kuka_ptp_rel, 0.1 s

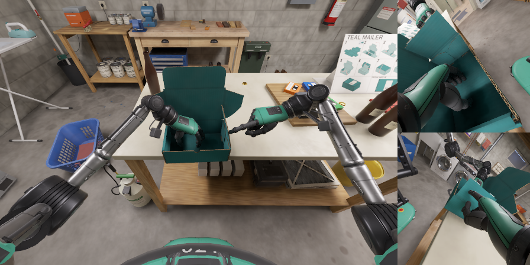R joints 28 34 -10 92 91 -95 -67, 447 -190 980, -1 28 -96, -1 96 28, 0, tips 32 83 87, 34 141 99, 5 40 64, -10 38 59, -22 38 55. L joints 38 24 -38 92 67 -81 -48, 461 37 918, 1 0 -100, -5 100 0, 50, tips 15 -14 125, 22 -80 126, 4 -79 125, -12 -80 122, -27 -82 109. Torso joints 329. Base. Head 0 45. Camera 101 0 1384, 67 0 -74, 0 -100 0

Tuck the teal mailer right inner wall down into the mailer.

R: SET_index({index_x -4.7, index_y 1.3, index_z -1.3})
L: GRIP(49.2)
L: SET_index({index_x -0.6, index_y 1.0, index_z -1.1})
